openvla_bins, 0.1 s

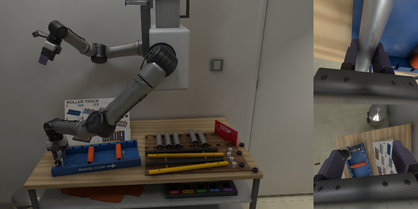R -583 -237 1349, -48 82 31, -3 -37 93, 94. L -511 272 1345, 3 93 37, 99 -9 15, 30. Base. Camera 810, -3 -93 -37

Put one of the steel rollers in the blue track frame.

128 128 128 128 128 128 255 128 133 130 128 128 128 66 128 128 128
